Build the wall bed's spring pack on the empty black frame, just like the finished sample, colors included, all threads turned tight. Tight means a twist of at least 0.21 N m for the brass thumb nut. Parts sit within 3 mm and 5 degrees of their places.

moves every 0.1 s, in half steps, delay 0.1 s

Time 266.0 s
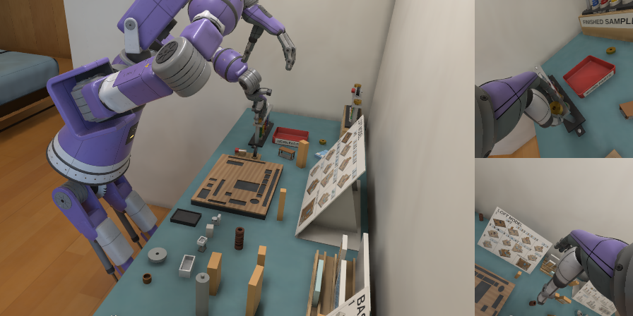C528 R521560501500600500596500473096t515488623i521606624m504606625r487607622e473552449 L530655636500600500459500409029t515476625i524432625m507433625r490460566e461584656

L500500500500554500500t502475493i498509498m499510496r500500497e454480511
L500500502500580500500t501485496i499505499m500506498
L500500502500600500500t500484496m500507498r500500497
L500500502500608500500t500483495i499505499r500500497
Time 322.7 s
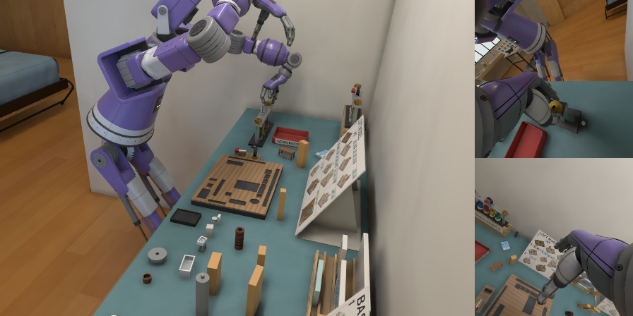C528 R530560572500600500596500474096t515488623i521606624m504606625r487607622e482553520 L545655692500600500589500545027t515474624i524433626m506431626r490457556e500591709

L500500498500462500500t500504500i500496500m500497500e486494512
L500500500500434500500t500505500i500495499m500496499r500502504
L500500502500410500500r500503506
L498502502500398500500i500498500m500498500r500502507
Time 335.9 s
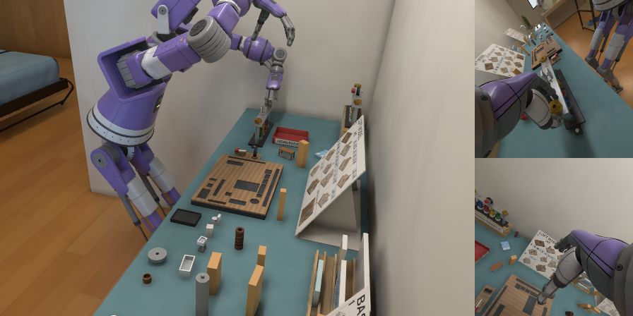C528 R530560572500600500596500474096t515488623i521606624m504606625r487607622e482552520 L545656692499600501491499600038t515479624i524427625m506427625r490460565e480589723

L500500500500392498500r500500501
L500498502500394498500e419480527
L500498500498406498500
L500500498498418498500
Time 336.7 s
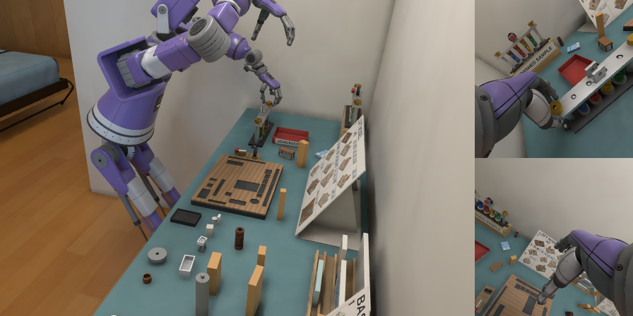C528 R530560572500600500596500474096t515488623i521606624m504606625r487607622e482552520 L545656692499600500405499532038t515479624i524427625m506427625r490460566e459583729

L502498500500424498500e506514500
L502500500500418498500
L502498500500412498500
L502500500500402500500
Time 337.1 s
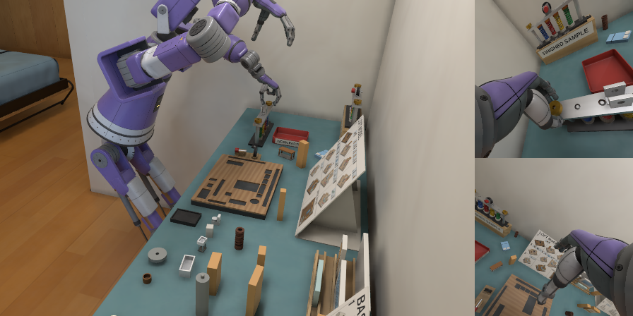C528 R530560572500600500596500474096t515488623i521606624m504606625r487607622e482552520 L545656692500600499403500475038t515479624i524427625m506427625r490460566e462585728

L502500500502394500500
L502500500502390502500
L500500502502404502500
L498500500502426502500
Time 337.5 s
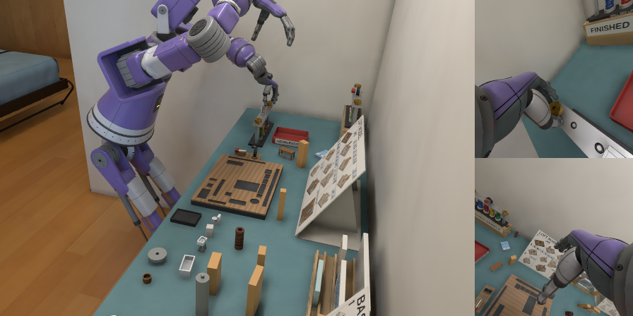C528 R530560572500600500596500474096t515488623i521606624m504606625r487607622e482552520 L546655692501600499446500416038t515479624i524427625m506427625r490460566e479589723

L498502500502454502500t500495500i500505500m500505500
hold
L500502500500500502500i500505500m500505500
L500500500500506502500t501502500i500506500m500505500
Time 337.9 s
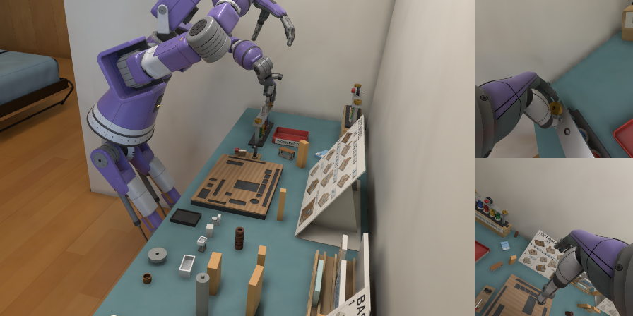C528 R530560572500600500596500474096t515488623i521606624m504606625r487607622e482552520 L546655692500600500462500407030t515476624i524432625m506432625r490460566e484591720

L500500500500518500500m500505500
L500500500500536500500t501490498i499504499m500503499r500500499
L498500500500560500500t502474493i498510497m499509496r500500497
L498500500500584500500t503468489i498513495m499512494
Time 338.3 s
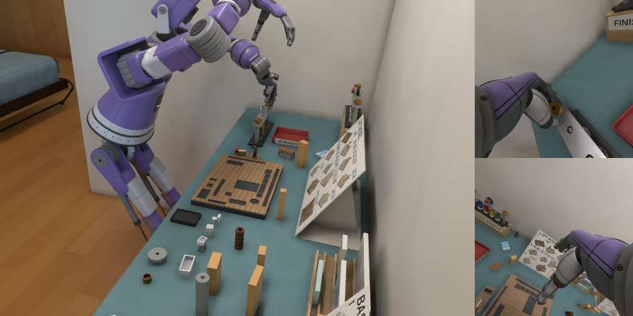C528 R530560572500600500596500474096t515488623i521606624m504606625r487607622e482552520 L545656692500600500435500424024t516474624i523435625m506435625r490460564e478589723

L500500500500598500500t502469489i498515495m500513494r500500497
L500500502498608500500t503467487i498517494m500514494r500500497e413480527
L500500502498602500500t503465485i497518493m500515493
L500500502498592498500r500500497
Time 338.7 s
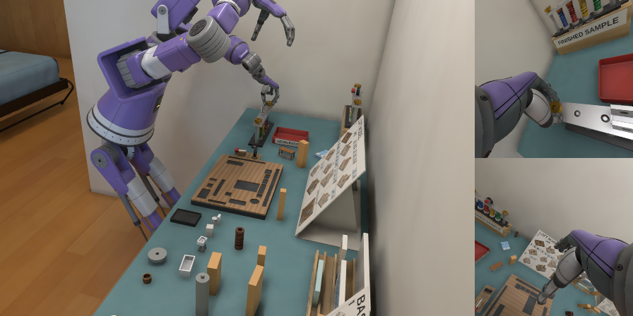C528 R530560572500600500596500474096t515488623i521606624m504606625r487607622e482553520 L545656692499600500402499480022t516473624i524435625m506436624r490460561e462585728

L500500502498582500500t502471489i498516495m500513495r500499497
L500500502498574500500t501474491i498514495m500511496
L502500502498570498500t501477492i499512496m500510496r500499497
L502500502500566498500t500480494i498510497m499509497r500499498
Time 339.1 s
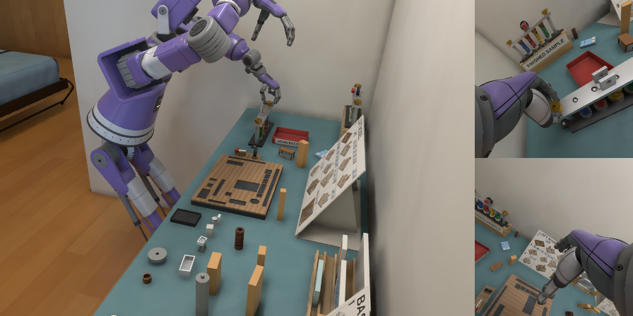C528 R530560572500600500596500474096t515488623i521606624m504606625r487607622e482552520 L545656692500600500406500535023t516473624i524435625m507435624r490459558e459582729

L502500502500568500500t500482495m499508497
L502500502500574500500t499483495m499507497r500499499
L502500502498578500500r500499499
L502500502498586500500t500480493i498512496m500509496
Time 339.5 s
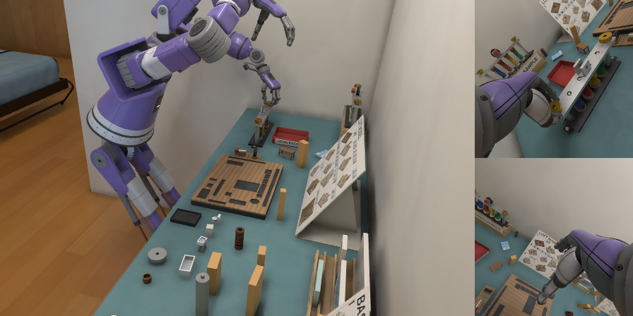C528 R530560572500600500596500474096t515488623i521606624m504606625r487607622e482552520 L545656692500600501436500577023t516473624i524434625m505435624r490457556e464585728

L502500502498598500500t500476492i498514496m500511496
L502500500500606500500t501472489i498517494m500513494
L502500500500608502500t501470488i498518494m500514494
L502498500500606502500t501468488i497520493m500516494e593518455
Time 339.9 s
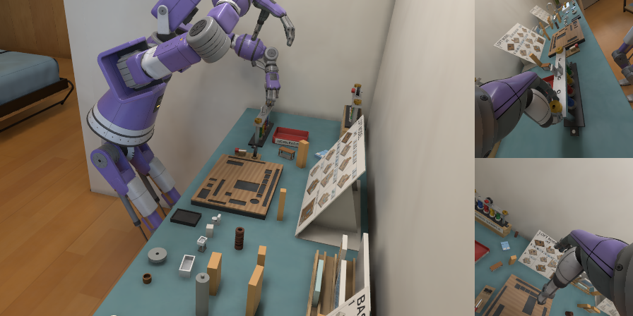C528 R530560572500600500596500474096t515488623i521606624m504606625r487607622e482552520 L545656692501600500514500599022t516472624i524434625m506435624r490457556e480590723

L502498500500606502500t501469488
L502500500502606500500t501471489i497518494m500515494
L502500500502606500500t500475491i499515495m500512495
L502500500502590502500t499479493i499513496m500510496e555502456
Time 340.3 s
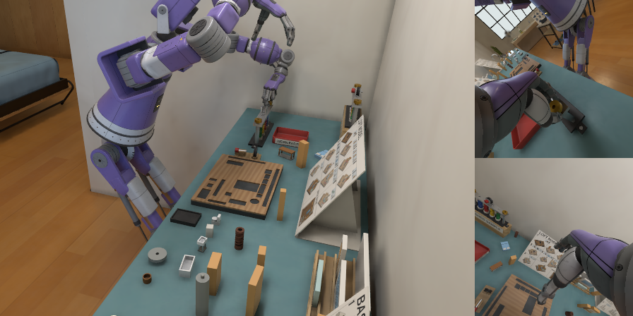C528 R530560572500600500596500474096t515488623i521606624m504606625r487607622e482552520 L545656692501600499572500569022t515472624i524434625m506435625r490457556e496593713

L502500500502570502500t499482495i499511497m500509497
L500498500502540502500t500484495
Lt500485496
Lt501485496
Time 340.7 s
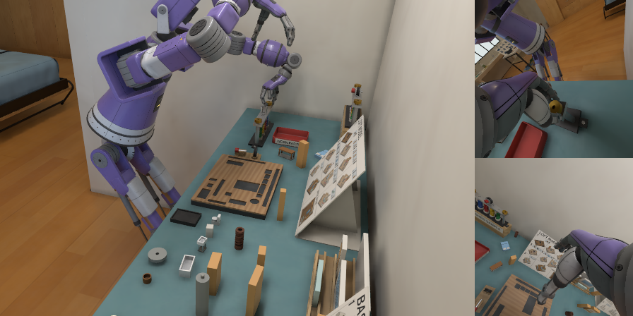C528 R530560572500600500596500474096t515488623i521606624m504606625r487607622e482552520 L545656692500600500591500542023t514473624i525435625m507434625r490457556e500592709

Lt501483495i498511497
Lt501484496i498510497m499509497
L502500500500498500500t500493499i499504499m500504499
L502500500500496500500t500501500i500499500m500499500
L502500500500494500500t500501500i500499500
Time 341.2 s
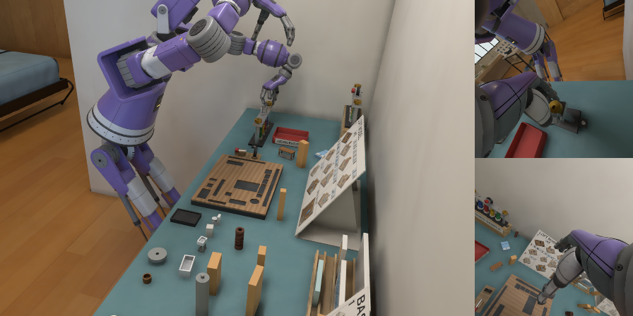C528 R530560572500600500596500474096t515488623i521606624m504606625r487607622e482552520 L545656692500600500590500543025t514473624i524434625m507434625r490457556e500592709

L502500500500492500500t500502500i500498500m500498500
L500500500500478500500t500502500i500498500m500498500
L500500500500458500500t500504500i500496500m500496500r500500501
L500500502500432500500t501505500i500495500m500495500r500502505
